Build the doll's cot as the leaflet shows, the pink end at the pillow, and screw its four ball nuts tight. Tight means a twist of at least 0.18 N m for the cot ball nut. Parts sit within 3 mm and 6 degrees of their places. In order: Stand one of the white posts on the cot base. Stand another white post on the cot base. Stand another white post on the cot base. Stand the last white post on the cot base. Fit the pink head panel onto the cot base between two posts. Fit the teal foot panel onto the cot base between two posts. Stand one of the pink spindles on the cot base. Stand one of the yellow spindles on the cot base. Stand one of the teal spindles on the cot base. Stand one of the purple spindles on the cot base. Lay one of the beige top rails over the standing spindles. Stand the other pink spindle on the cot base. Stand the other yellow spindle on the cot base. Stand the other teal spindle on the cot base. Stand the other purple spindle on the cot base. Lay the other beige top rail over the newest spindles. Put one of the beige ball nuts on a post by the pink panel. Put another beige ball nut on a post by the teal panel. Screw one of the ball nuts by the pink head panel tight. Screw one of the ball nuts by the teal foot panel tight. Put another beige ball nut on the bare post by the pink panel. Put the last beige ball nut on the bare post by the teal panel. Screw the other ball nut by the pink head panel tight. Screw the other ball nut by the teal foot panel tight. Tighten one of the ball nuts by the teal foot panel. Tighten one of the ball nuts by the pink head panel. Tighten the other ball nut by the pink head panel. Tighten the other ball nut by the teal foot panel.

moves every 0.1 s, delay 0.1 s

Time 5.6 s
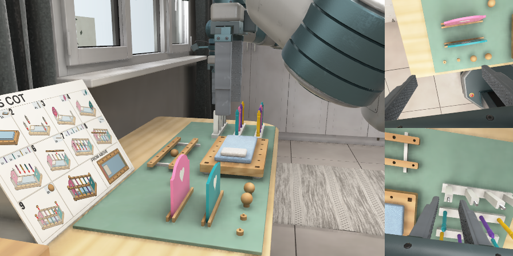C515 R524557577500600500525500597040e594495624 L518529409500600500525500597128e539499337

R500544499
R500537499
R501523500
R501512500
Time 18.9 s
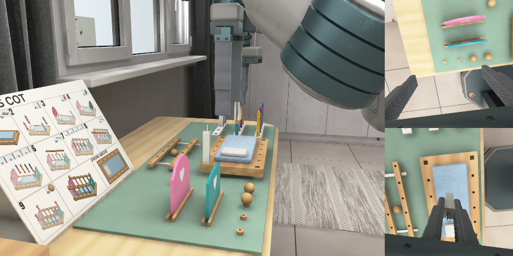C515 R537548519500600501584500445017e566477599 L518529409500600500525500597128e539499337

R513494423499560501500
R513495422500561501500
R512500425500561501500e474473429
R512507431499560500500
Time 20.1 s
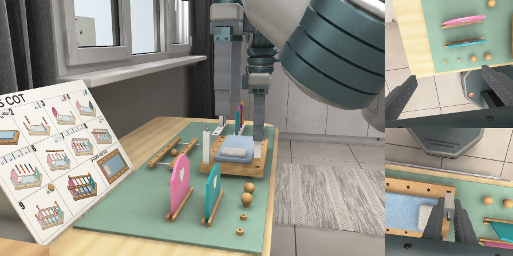C515 R544563473501600500475500403017e544472554 L518529409500600500525500597128e539499337

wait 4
R502499501
hold
hold
hold
R501503502
R501507502
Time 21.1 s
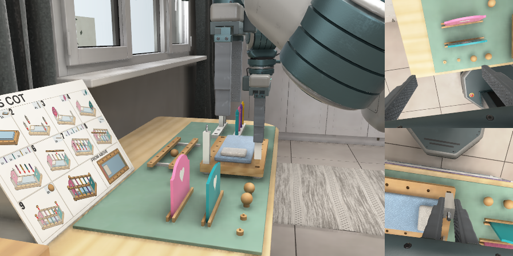C515 R544563473501600500475500403017e544472554 L518529409500600500525500597128e539499337

R501511502
R501512501
R501513500
R501513500
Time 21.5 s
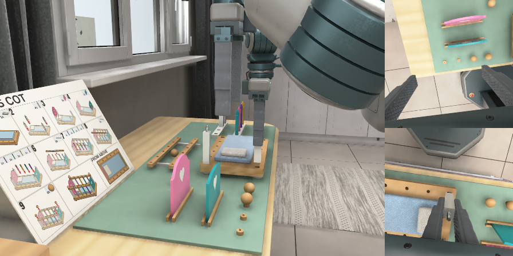C515 R544566473501600500475500403017e543474554 L518529409500600500525500597128e539499337

hold
R501505501500500501500
hold
hold
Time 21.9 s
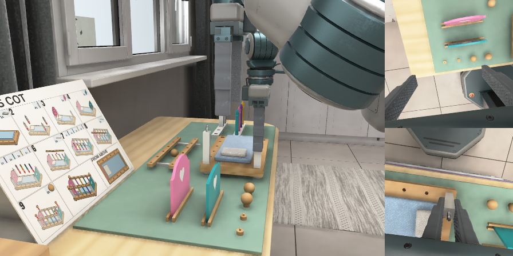C515 R544570473501600500475500403017e543476554 L518529409500600500525500597128e539499337

hold
R501501501500500500518
hold
hold
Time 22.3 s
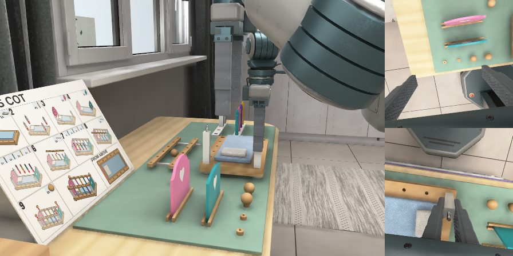C515 R545570473500600500475500403026e543476554 L518529409500600500525500597128e539499337

hold
R501497500
R501490500
R501479501
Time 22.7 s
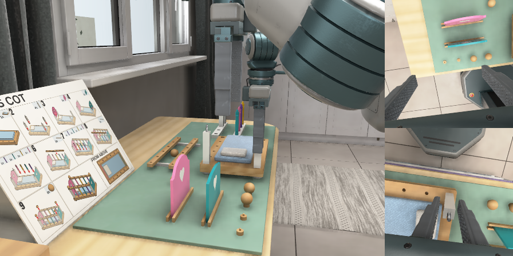C515 R545570473500600500475500403035e543477554 L518529409500600500525500597128e539499337

R501460501
R501442502
R501431507
R500431517e521460521
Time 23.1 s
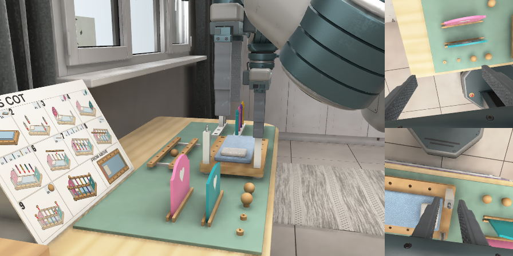C515 R544557473500600500475500403035e545470555 L518529409500600500525500597128e539499337

R498445536
R496463555
R495482572
R494493580500500499504
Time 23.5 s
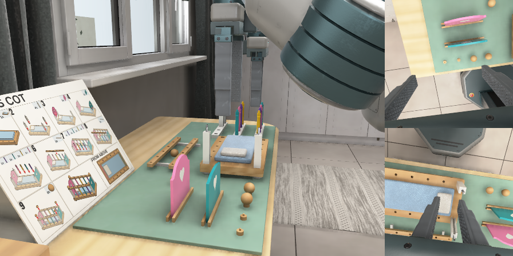C515 R543540485500600500475500403035e552460566 L518529409500600500525500597128e539499337

R494499584
R493501585501500500497
R493502585501500500500e545517566
R493503586e549517562
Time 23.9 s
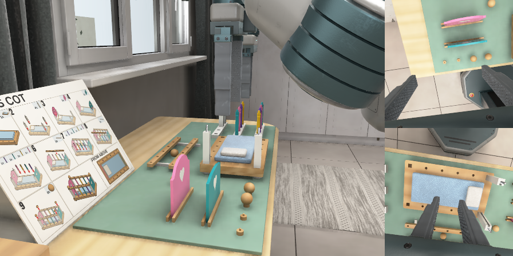C515 R540540511500600499475499403037e564464590 L518529409500600500525500597128e539499337

R493503586
R494502586
R494502586
R494502586501500500505
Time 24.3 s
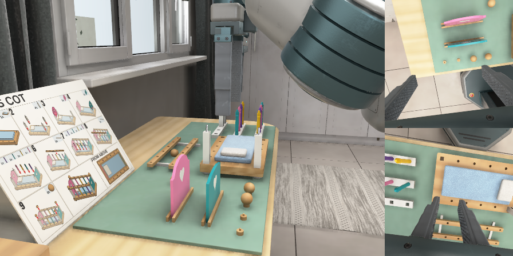C515 R537541539500600499475499403037e580470609 L518529409500600500525500597128e539499337

R493503585e547519535
R493503586501500500497e545517530
R493502585e542515525
R493502586e538515521
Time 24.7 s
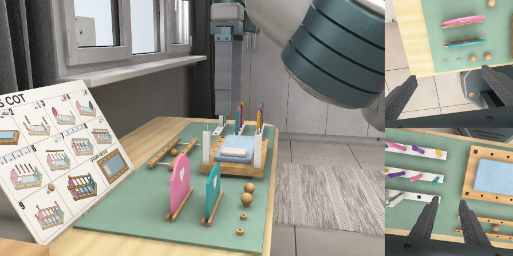C515 R535542566500600499475499403039e596476622 L518529409500600500525500597128e539499337

R493503585e533514517
R493506583
R494518573
R495530559
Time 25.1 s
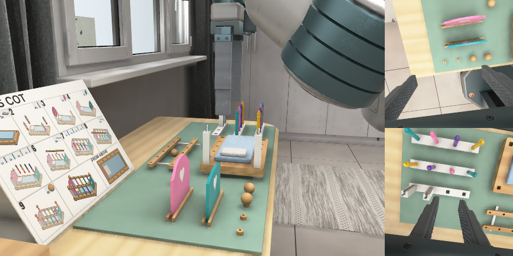C515 R532543593500600499475499403039e608481629 L518529409500600500525500597128e539499337

R497535539501500500504
R498532521
R499521509501500501497
hold
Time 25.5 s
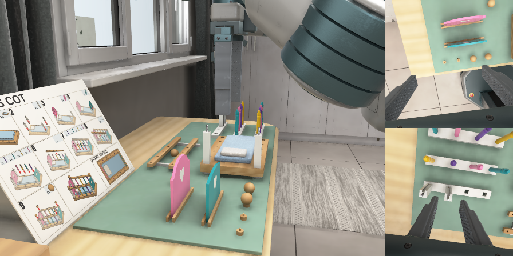C515 R531554606501600499475500403042e612487631 L518529410500600500525500597128e539499337

hold
hold
hold
hold
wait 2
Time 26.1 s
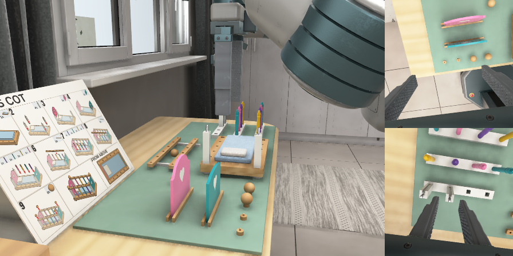C515 R531556606500600500475500403040e612488631 L518529409500600500525500597128e539499337

R501499499
R501499498
hold
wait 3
R501508500
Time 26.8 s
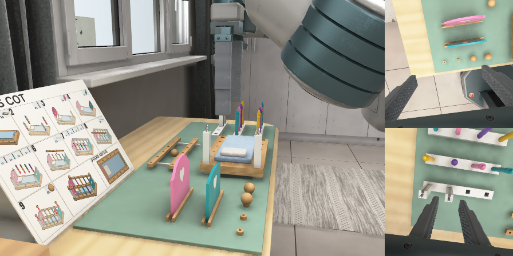C515 R531556606500600500475500403040e612488631 L518529409500600500525500597128e539499337

R500518500
R500533500
R500544500e495515500
R501544500e496513500
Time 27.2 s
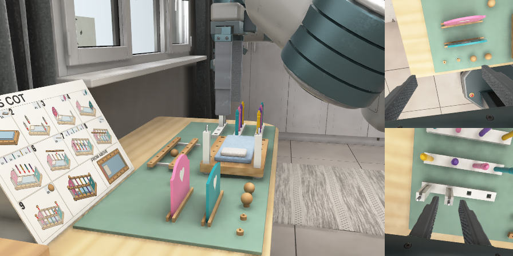C515 R530562606500600500475500403040e612490631 L518529409500600500525500597128e539499337

R501536499
R501522499
R501511499
hold
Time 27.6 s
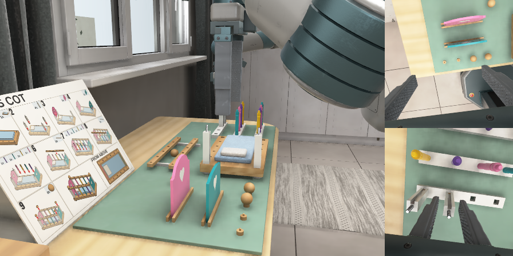C515 R530573606500600500475500403040e611494631 L518529409500600500525500597128e539499337

R501500500500500500460
hold
hold
hold
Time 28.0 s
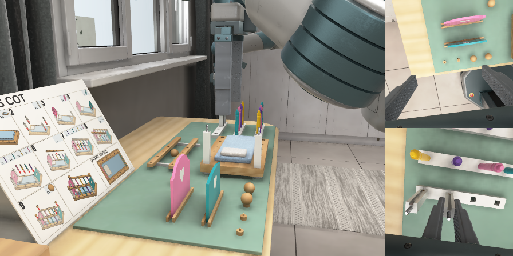C515 R531574606500600500475500403017e611494631 L518529409500600500525500597128e539499337

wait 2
R501490500
R501478500
R501457500
R501439498
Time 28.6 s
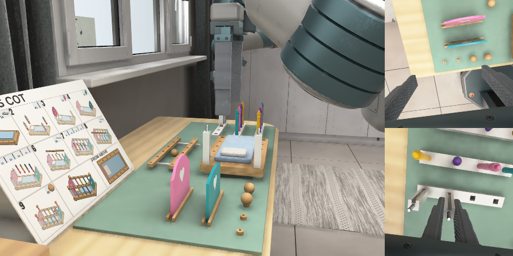C515 R530570606500600500475500403017e611493631 L518529409500600500525500597128e539499337

R504429492500497500500
R508431485500490500500e499474496
R512446476500472499500e499477496
R515464468500454499500
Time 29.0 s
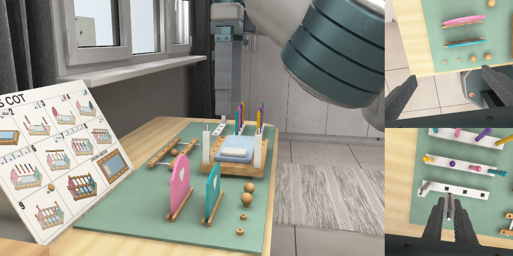C515 R532549603500600500481500402017e612487631 L518529409500600500525500597128e539499337

R519481460500440499500
R522491454500434500500
R524497450500431500500e495498498
R525499448499430500500
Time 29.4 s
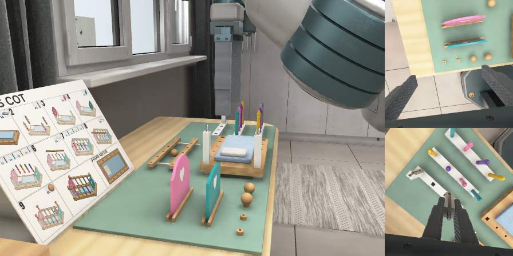C515 R537543590500600501544501410017e612483630 L518529409500600500525500597128e539499337

R525499447499430499500
R525500447499430499500
R525500448499430499500e482498493
R525500447499430499500e479498492
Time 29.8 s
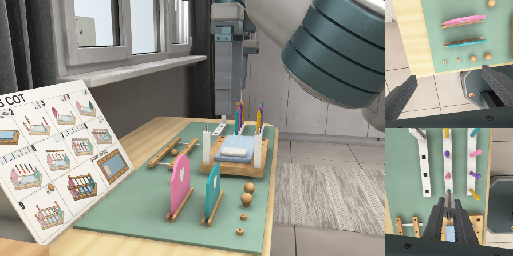C515 R545543574500600501594501467017e609483629 L518529409500600500525500597128e539499337

R525500448499430499500e477495490
R525500448500430500500
R525501448500430500500
R524502449499430499500
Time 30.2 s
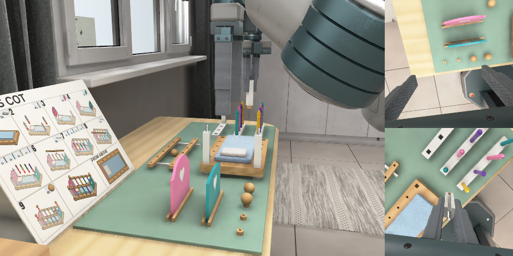C515 R553543557499600501590500543017e603481627 L518529409500600500525500597128e539499337

R522508454499432499500e467504484
R519517460499438499500e469507485
R515534470499456500500
R511548479
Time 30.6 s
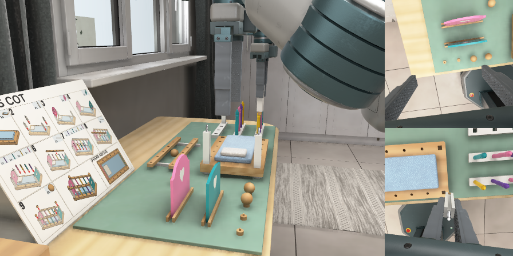C515 R559547542500600500538500592017e592482622 L518529409500600500525500597128e539499337

R507549488500490500500
R504541494
R502525498
R502512499
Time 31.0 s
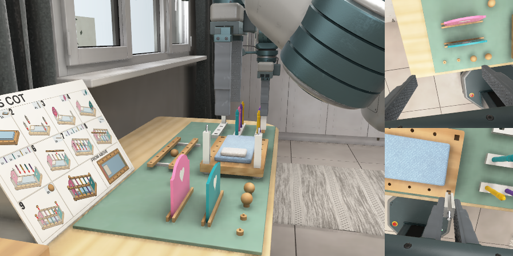C515 R561561538500600500525500597017e586490619 L518529409500600500525500597128e539499337

hold
hold
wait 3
R501499501
R501500502
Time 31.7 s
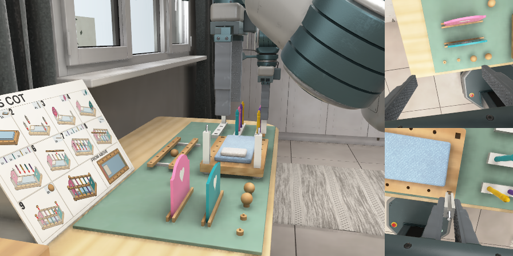C515 R561563538500600500525500597017e586493619 L518529409500600500525500597128e539499337

hold
hold
R501499500
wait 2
R501503499
R501507499
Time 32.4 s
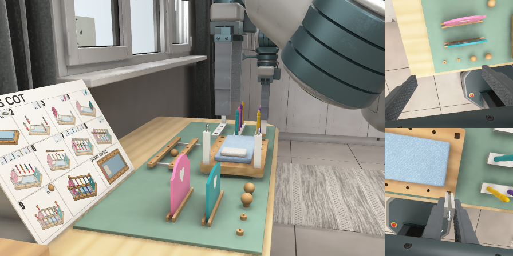C515 R561563539500600500525500597017e586493619 L518529409500600500525500597128e539499337

R501511499
R501512500
R502513500
R502513500
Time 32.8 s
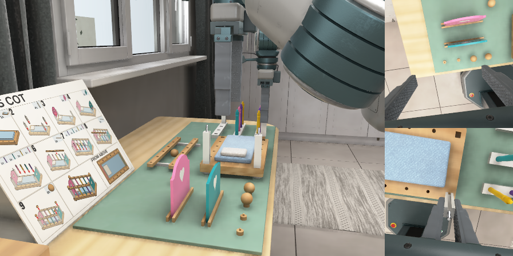C515 R561566538500600500525500597017e585495619 L518529409500600500525500597128e539499337

hold
R501505500
hold
hold
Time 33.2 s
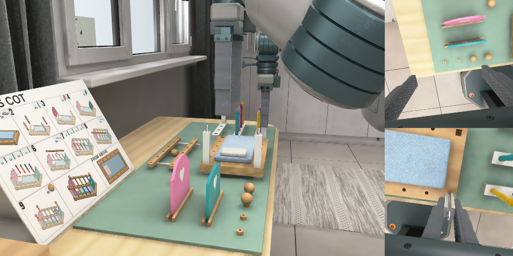C515 R561570538500600500525500597017e585497619 L518529409500600500525500597128e539499337

hold
R501501500499500500518
hold
hold
R501499500500500500500
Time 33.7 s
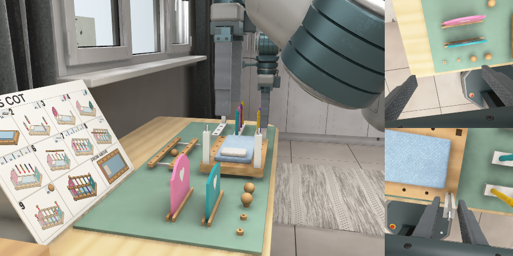C515 R561570538500600500525500597035e585498619 L518529409500600500525500597128e539499337

R501494500e500493500
R501486500
R501471500
R500452500
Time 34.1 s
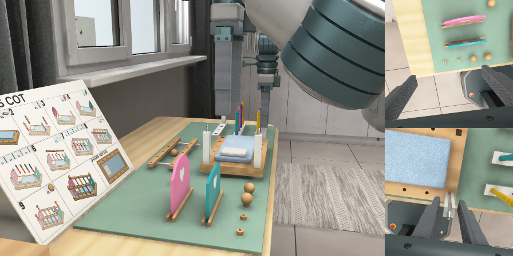C515 R561569538500600500525500597035e586496619 L518529409500600500525500597128e539500337

R499443507
R495447518e520470508
R490461535
R484479554
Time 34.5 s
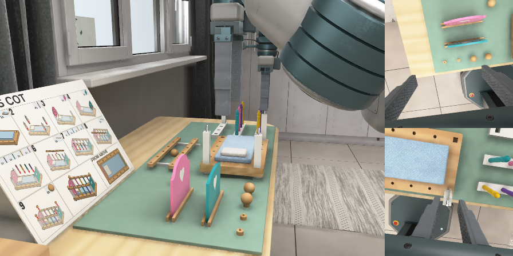C515 R561553540500600500525500597035e589487620 L518529409500600500525500597128e539500337

R479492569500500500505
R477499578
R476502581e547513520
R476503582501500500497e541511516
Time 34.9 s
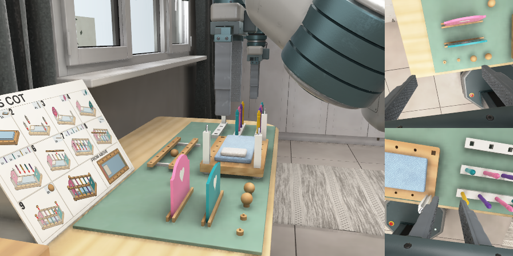C515 R554548559500600499525501597040e603488628 L518529409500600500525500597128e539499337

R475503582e532508511
R475503582
R475503582
R475503582
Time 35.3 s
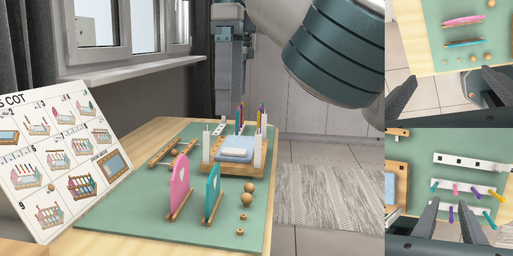C515 R546549585500600499525501597037e616491633 L518529409500600500525500597128e539499337

R477504579
R478506574502500501506
R483510559
R489516540502500501496
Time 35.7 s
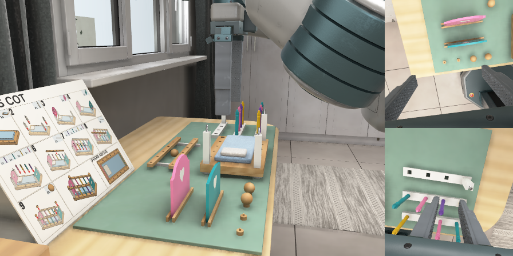C515 R538550610500600499525501597044e619494634 L518529409500600500525500597128e539499337

R494516521
R497511509
R499505503
hold
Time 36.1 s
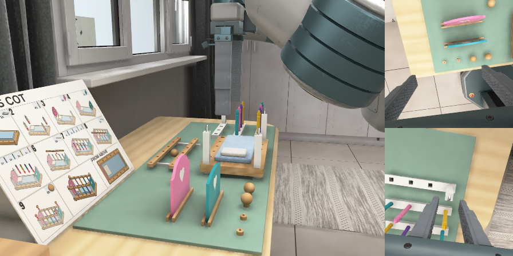C515 R535555620500600500525500597040e618496634 L518529410500600500525500597128e539499337

R500500500500500500500
hold
hold
hold
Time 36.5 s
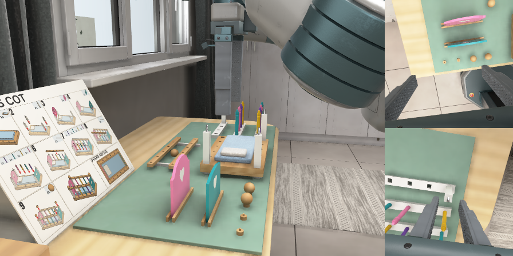C515 R534556620500600500525500597040e618496634 L518529409500600500525500597128e539499337

hold
hold
hold
R501499498
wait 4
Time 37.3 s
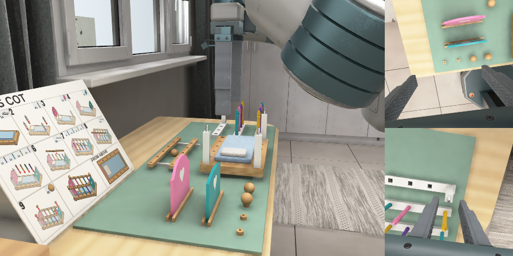C515 R534556620500600500525500597040e618496634 L518529409500600500525500597128e539499337

R501507500e500500500
R501518500e499504500
R501533500e498509500
R501543500e498513500
R501543500
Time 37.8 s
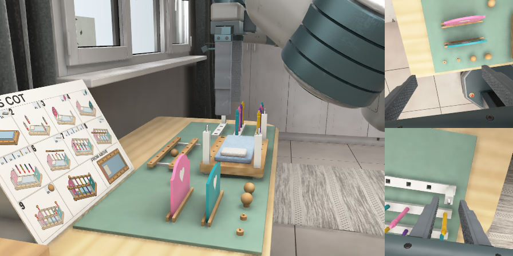C515 R534560620500600500525500597040e618497634 L518529409500600500525500597128e539499337

R501536500
R501523499
hold
hold
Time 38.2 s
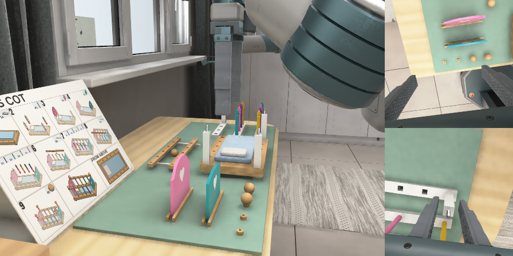C515 R534573620500600500525500597040e618501634 L518529410500600500525500597128e539500337

R501500499500500500460
hold
hold
hold
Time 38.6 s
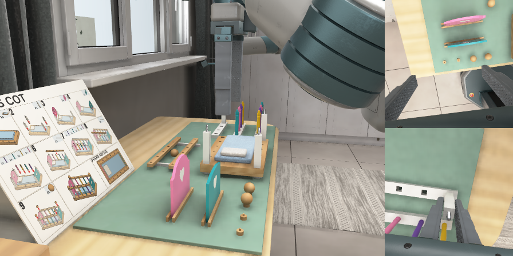C515 R534574620500600500525500597017e618501634 L518529409500600500525500597128e539500337

hold
hold
R501489500 L497502504500508500491e499494501
R500478499 L491506510500519500467e497488503
R500460496 L482512519500537500500e492479510
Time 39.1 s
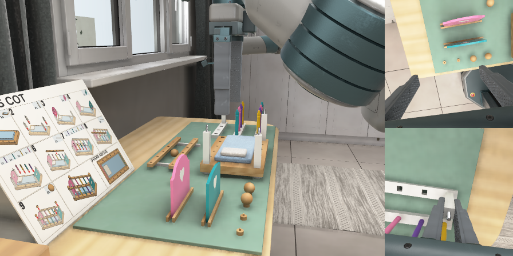C515 R534573620500600500525500597017e618501634 L517529410500600500529500596104e539499337

R500449489 L474517527500553500475e487477515
R498451469 L467521533500564501500e479486524
R496463448500500500500 L464524536501569501475e474498530
R494475430 L464526536501572501500e472508533
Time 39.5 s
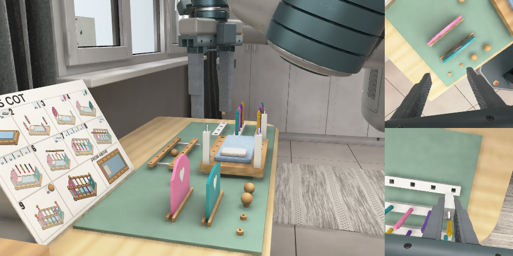C515 R534559615500600500525500597017e618496634 L509535419501600499576500565055e536493341

R493483418 L466529535501571501488
R492487413 L471536531501562501500
R493488411 L476543526501550501500
R493488410e448488476 L484543517501532501500
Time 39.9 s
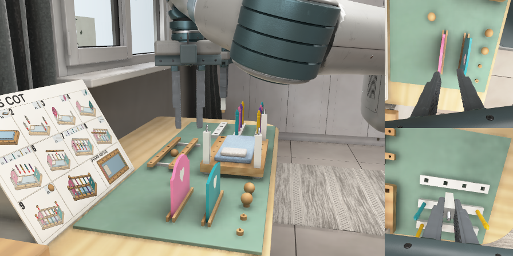C515 R531553589500600501525499597017e608493630 L498545430501600500600499496032e527496351

R493489410e446486472 L491538510
R493491413 L496525504
R494497419 L499513502
R495513437 L500504501500501501500
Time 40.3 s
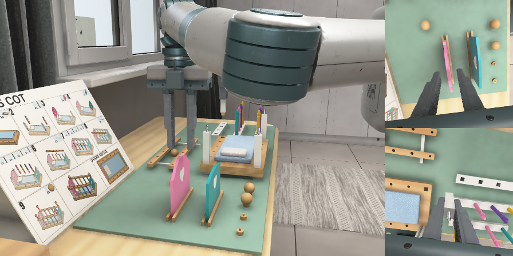C515 R529550561500600501525499597017e591489622 L494556433501600500597499476032e524503355

R498530457
R500538477
R500535490
R501523497
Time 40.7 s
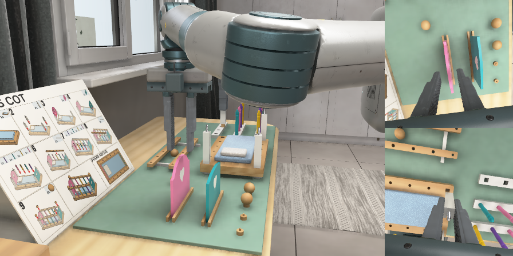C515 R527559548500600500525500597017e580491615 L494557433500600500597500475032e524504355

L502499500
hold
R501501500
hold
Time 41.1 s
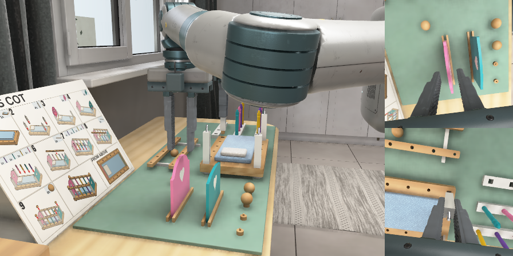C515 R527563547500600500525500597017e579495615 L494557433500600500597500475032e524504355

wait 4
L502498500
hold
hold
hold
R501503500
R501507500500501500500
R501511500e499504500
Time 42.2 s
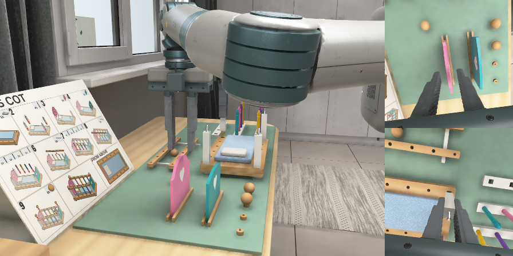C515 R527563547500600500525500597017e579495615 L495557433500600500597500475032e524503355

R501512500
R501513500
R501512500 L501500500
R501509500 L501506500
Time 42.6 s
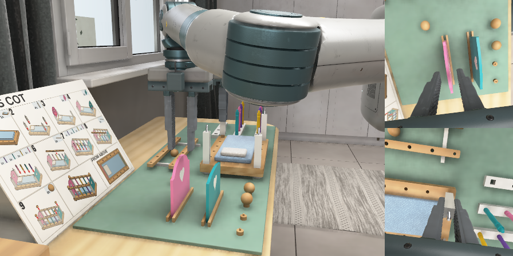C515 R527567547500600500526500597017e579497615 L495557433500600500597500475032e524503355

L500513500
L500525499
R501500500 L500534499
L500534499
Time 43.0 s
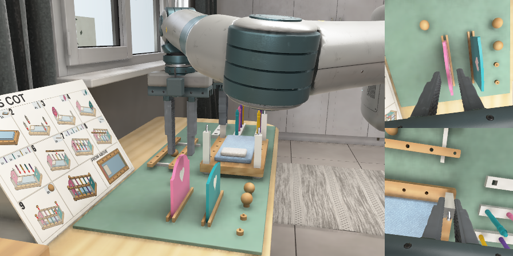C515 R527570547500600500526500597017e579498615 L495560433500600500597500475032e525505355

L500528499
L500517499
hold
L501502500
